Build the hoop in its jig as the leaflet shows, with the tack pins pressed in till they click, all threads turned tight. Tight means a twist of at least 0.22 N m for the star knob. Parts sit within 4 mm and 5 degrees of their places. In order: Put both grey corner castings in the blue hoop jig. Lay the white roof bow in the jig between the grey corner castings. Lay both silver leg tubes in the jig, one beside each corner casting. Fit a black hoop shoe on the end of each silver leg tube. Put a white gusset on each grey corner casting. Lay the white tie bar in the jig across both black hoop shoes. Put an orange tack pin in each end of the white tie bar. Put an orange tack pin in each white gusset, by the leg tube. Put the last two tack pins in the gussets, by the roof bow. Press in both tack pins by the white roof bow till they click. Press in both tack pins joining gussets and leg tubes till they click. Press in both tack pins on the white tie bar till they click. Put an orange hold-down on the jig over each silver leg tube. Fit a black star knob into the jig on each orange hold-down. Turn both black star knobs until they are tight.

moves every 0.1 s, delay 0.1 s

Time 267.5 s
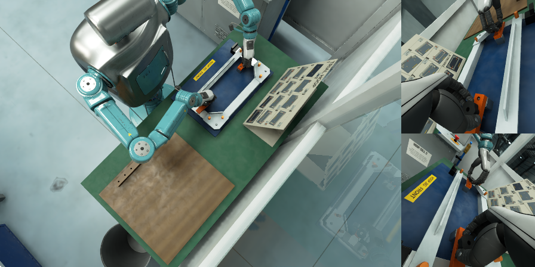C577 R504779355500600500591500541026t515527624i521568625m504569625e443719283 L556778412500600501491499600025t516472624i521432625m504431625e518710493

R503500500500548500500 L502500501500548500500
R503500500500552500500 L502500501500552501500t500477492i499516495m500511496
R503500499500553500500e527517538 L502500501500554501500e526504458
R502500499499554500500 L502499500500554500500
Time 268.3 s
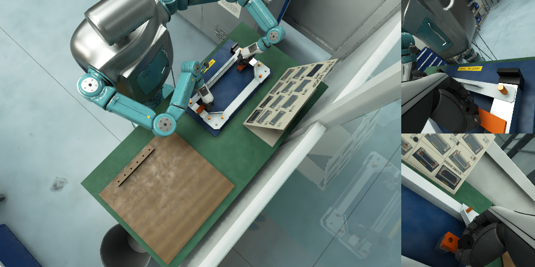C577 R506779355500600500548500412026t515527624i521567625m504569625e461729310 L558779412500600500599500517025t515472624i521433625m504431625e535714463

R500500498499537500500t503524493e514475524 L501499499500538500500t500478493m501510497
R500500499500524500500t501512497i500493498m500496499e507487514 L500499499500524500500t500489497i500507498m500505498
R500500499501511500500t499500500i500501500m500501500 L500499499501511500500t501500500i500499500m499500500
Rt500499500 Lt501501500m500499500
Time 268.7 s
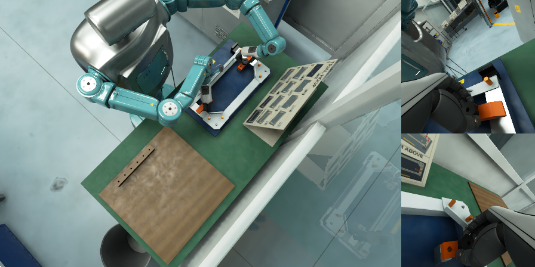C577 R506779354500600500502500400027t515526624i521567625m504569625e468720320 L558779412500600500595500470026t515473624i522433625m504431625e537713453

R500500500500500500500t501499500i500502500m500502500 Lt500501500i500498500m500498500
Rt501499500i500502500m500502500 Lt500501500i500498500m501498500
Rt500498500i500503500m500503500 Lt500503500i500497500m500497500
Rt500493500i500506500m500505500 Lt500508500i500494500m500495500
Rt500494500i500505500m500503500 Li500496500m500497500
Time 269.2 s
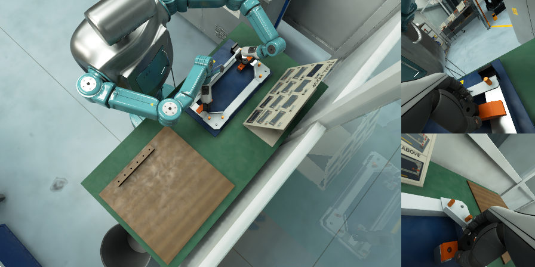C577 R506779354500600500502500400034t515523624i521571625m504573625e468719320 L558778412500600500595500469033t516476624i522428625m504427625e537713452

Rt500496500m500502500 Lt500505500
R500500500500497500500t500499500 L500500500500497500500
R499500500500486500500e497501492 L500500500500487500500i500499500
R499500501500473500500e494504484 L499501501500475500500
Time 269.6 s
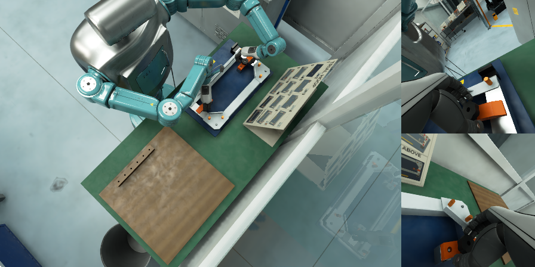C577 R506779354500600500503500400043t515518624i521575625m504575625e468719320 L558778412500600501596500470042t515482624i522425625m504425625e537713452

R499500501500460500500e489507474 L499500501499461499500
R499500501500450500500e483510465 L498500500499451499500
R499500501500446500500e479506459 L498500500500447500500
R498500501500446500500 L498500500500447501500
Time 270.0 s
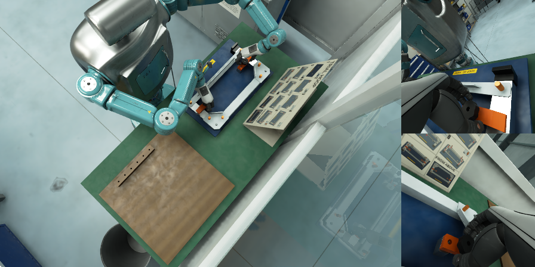C577 R506779354500600500555500417043t515518624i521575625m504575625e463722310 L558779412501600500597499523043t516482624i522424625m504425625e535713462

R498500500500446500500 L499499500499447500500
R498500500501445500500e472482459 L499499500499446500500e476493545
R498500499501445501500 L498500500499446500500
R498500499501446501500e475477471 L499500499499448500500
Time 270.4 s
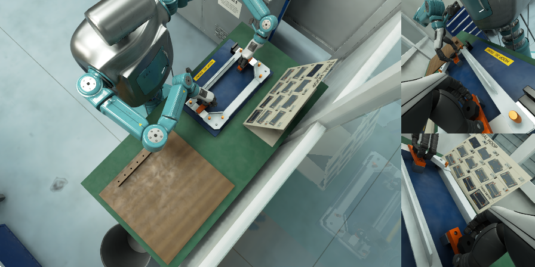C577 R505779355500600499600500493043t515518624i521575625m504575625e450716289 L557779412500600502544499590043t516482624i522424625m504425625e524711485

R499500499501452500500 L499500499499454500500
R500499498501458500500 L499500499499459499500
R500500498501462501500 L499500499499463499500
R501499498501467500500 L499499498499467500500
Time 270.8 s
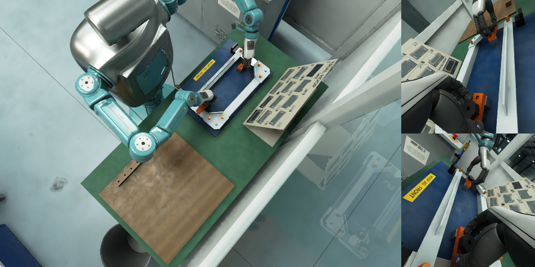C577 R504779354500600499581501558043t515518624i521575625m504575625e446706284 L556779412500600501480499598043t516482624i522424625m504425625e517710494

R502499498501470500500 L500499498499470500500
R502499499500471500500e501515501 L500500499500471500500
R502500500500467500500e500538501 L500500499500468500500
R500501499500462500500e503548507 L500500498500463500500
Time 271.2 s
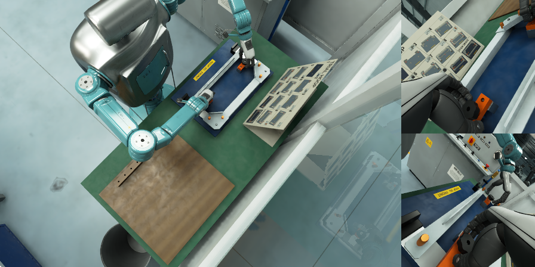C577 R504779354500600500553500585043t515518624i521575625m504575625e446706285 L556779411500600501444499583043t516482624i522424625m504425625e515710495

R499501498500458500500 L502500498500459500500
R500500498500452500500 L503499499500454499500
R501500499500447500500 L502500499500449499500e526504467
R502500499500445500500 L502500499500447499500
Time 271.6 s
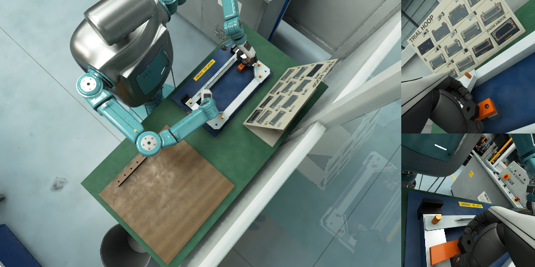C577 R504779353500600500494500600043t515518624i521575625m504576625e451721291 L557779411499600501407499537043t516482624i522424625m504425625e520712490

R502500499499445500500 L502499499500446500500
R502500499499445499500 L501500500500446500500
R502500499498446499500t500503500i500498500m500498500e524489551 L501501500501448500500t500497500i500502500m500503500e519508455
R502500499498455499500t500509500i500493500m500492500 L501501500501457501500t500492500i500508500m500508500
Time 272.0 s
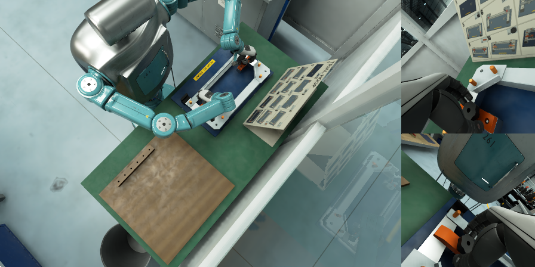C577 R505779353500600502424499565043t515518624i521575625m504576625e463722310 L557778411500600499408500461043t516482624i522424625m504425625e531715473

R502499499498466499500t500502500i500497500m500498500 L500500500501467501500t500495500i500506500m500505500
R501500500498481500500t501507499i500496500m500498500 L500500500501482501500t500493499m500502499
Rt500501500i500499500m500498500 L500500500501494500500t501485497i499508498m500504498
Rt500503500i500496500m500495500 Lt502476493i499514496m501508497
